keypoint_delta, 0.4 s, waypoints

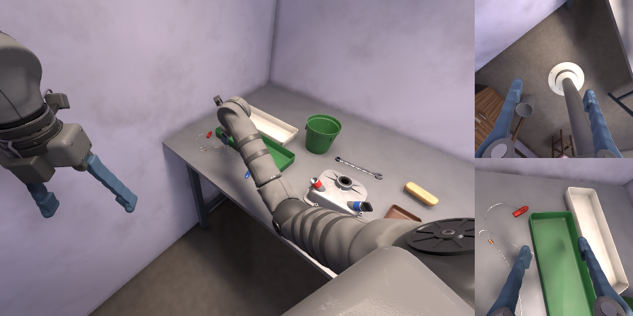R -13 562 721, -1 76 65, 69 -46 56, 96. L -261 341 227, 0 100 0, 100 0 8, 124. Camera 630, 0 70 71, 100 0 0

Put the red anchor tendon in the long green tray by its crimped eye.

R503517507499502497499503498 L500500500
